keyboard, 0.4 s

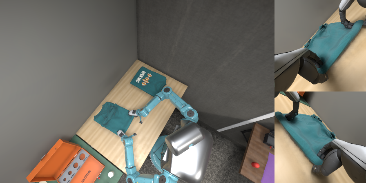R -64 1362 359, 0 100 0, -95 0 32, 33, tips 15 23 124, 21 71 125, 4 71 125. L -165 1363 173, 0 100 0, 77 0 -64, 33, tips 15 -22 125, 21 -71 125, 4 -70 125. Base. Camera 1385, -2 91 42, 100 2 0

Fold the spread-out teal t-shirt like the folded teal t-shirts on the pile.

R> x9 thumb 0 4 0 index 0 -4 0 middle 0 -5 0 L> x11 thumb 0 -6 0 index 0 6 0 middle 0 5 -1
